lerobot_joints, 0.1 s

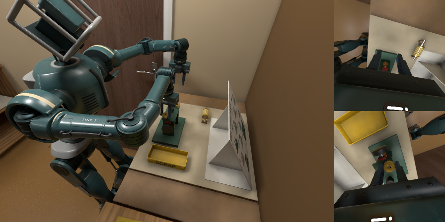R joints 91 1 -84 87 -89 96 -170, 406 79 174, 1 0 -100, -97 25 -1, 31. L joints 89 63 -73 104 -86 106 -53, 438 319 218, 0 0 -100, 100 -8 0, 42. Torso joints 444. Base. Camera 512 -564 715, -12 77 -63, 99 17 2
{"right_j1.pos": 91.4, "right_j2.pos": 1.4, "right_j3.pos": -83.9, "right_j4.pos": 86.6, "right_j5.pos": -89.3, "right_j6.pos": 96.1, "right_j7.pos": -170.1, "right_grip.pos": 28, "left_j1.pos": 89.5, "left_j2.pos": 62.7, "left_j3.pos": -73.3, "left_j4.pos": 103.9, "left_j5.pos": -86.3, "left_j6.pos": 105.7, "left_j7.pos": -52.9, "left_grip.pos": 38, "t1.pos": 444.3, "forward.pos": 0.0, "left.pos": 0.0, "turn_left.pos": 0.0}

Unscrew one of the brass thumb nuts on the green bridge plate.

{"right_j1.pos": 90.8, "right_j2.pos": 1.2, "right_j3.pos": -83.2, "right_j4.pos": 86.5, "right_j5.pos": -89.9, "right_j6.pos": 97.0, "right_j7.pos": -145.2, "right_grip.pos": 37, "left_j1.pos": 89.6, "left_j2.pos": 62.6, "left_j3.pos": -73.3, "left_j4.pos": 103.8, "left_j5.pos": -86.2, "left_j6.pos": 105.9, "left_j7.pos": -52.9, "left_grip.pos": 38, "t1.pos": 442.8, "forward.pos": 0.0, "left.pos": 0.0, "turn_left.pos": 0.0}
